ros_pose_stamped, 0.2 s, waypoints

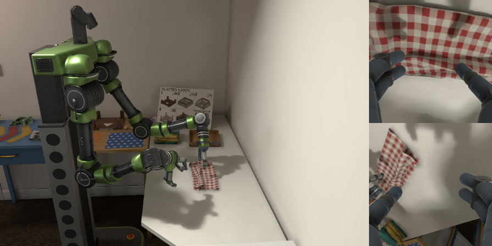R 462 -205 142, 31 37 -88, -64 -60 -48, 79, tips 0 -49 146, 12 47 147, -12 47 147. L 602 30 73, 0 2 -100, 3 -100 -2, 68, tips 0 43 145, 12 -42 147, -12 -42 147. Base. Camera 427 -1431 914, 5 92 -38, 100 -5 0
right_pose: {position: {x: 0.4622, y: -0.2047, z: 0.1416}, orientation: {x: -0.891, y: 0.381, z: -0.074, w: 0.237}}
right_gripper: {position: 0.0787}
right_thumb: {thumb_x: 0.0000, thumb_y: -0.0487, thumb_z: 0.1458}
right_index: {index_x: 0.0115, index_y: 0.0473, index_z: 0.1470}
right_middle: {middle_x: -0.0115, middle_y: 0.0471, middle_z: 0.1469}
left_pose: {position: {x: 0.6021, y: 0.0299, z: 0.0732}, orientation: {x: -1.000, y: -0.016, z: 0.001, w: 0.009}}
left_gripper: {position: 0.0685}
left_thumb: {thumb_x: 0.0000, thumb_y: 0.0432, thumb_z: 0.1453}
left_index: {index_x: 0.0115, index_y: -0.0424, index_z: 0.1466}
left_middle: {middle_x: -0.0115, middle_y: -0.0423, middle_z: 0.1466}
base: {forward: 0.0000, left: 0.0000, turn_left: 0.000}

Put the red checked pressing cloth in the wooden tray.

right_pose: {position: {x: 0.4476, y: -0.2047, z: 0.1500}, orientation: {x: -0.871, y: 0.420, z: -0.088, w: 0.238}}
right_gripper: {position: 0.0896}
right_thumb: {thumb_x: 0.0000, thumb_y: -0.0545, thumb_z: 0.1458}
right_index: {index_x: 0.0115, index_y: 0.0531, index_z: 0.1470}
right_middle: {middle_x: -0.0115, middle_y: 0.0529, middle_z: 0.1468}
left_pose: {position: {x: 0.6066, y: 0.0173, z: 0.0653}, orientation: {x: -1.000, y: -0.001, z: 0.000, w: 0.018}}
left_gripper: {position: 0.0717}
left_thumb: {thumb_x: 0.0000, thumb_y: 0.0449, thumb_z: 0.1453}
left_index: {index_x: 0.0115, index_y: -0.0437, index_z: 0.1466}
left_middle: {middle_x: -0.0115, middle_y: -0.0436, middle_z: 0.1466}
